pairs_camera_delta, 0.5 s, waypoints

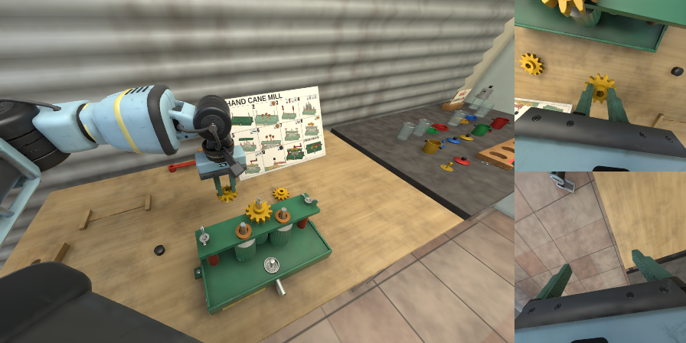R 440 19 227, 0 76 65, -23 -63 74, 110. L -85 49 477, 1 74 67, -94 23 -24, 25. Base. Head 17 41. Camera 472, 0 -75 -66

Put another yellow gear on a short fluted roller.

R: position x=+0 y=+0 z=+0 | L: position x=+37 y=-23 z=-139 rotation rx=-0.6 ry=+0.4 rz=+0.5 grip=-25 | base forward=+0 left=+0 turn_left=+0.0
